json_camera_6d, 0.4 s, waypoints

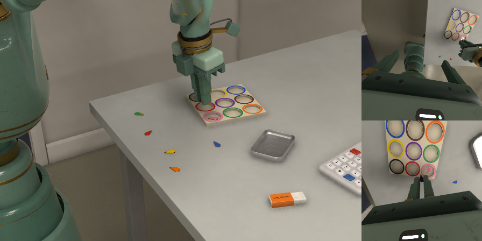R 47 -50 1239, 13 80 58, 62 40 -68, 11. L -66 -321 1300, 3 85 52, 31 49 -82, 110. Camera 654, -3 -85 -52
{"right": {"position": [0.047, -0.050, 1.239], "rotation": [0.774, -0.450, 0.445, 0.619, 0.396, -0.678], "gripper": 0.011}, "left": {"position": [-0.066, -0.321, 1.300], "rotation": [0.951, -0.184, 0.249, 0.309, 0.486, -0.818], "gripper": 0.110}}

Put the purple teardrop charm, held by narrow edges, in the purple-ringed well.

{"right": {"position": [0.091, -0.057, 1.278], "rotation": [0.711, -0.570, 0.411, 0.669, 0.370, -0.645], "gripper": 0.009}, "left": {"position": [-0.066, -0.321, 1.300], "rotation": [0.951, -0.185, 0.249, 0.309, 0.486, -0.818], "gripper": 0.110}}
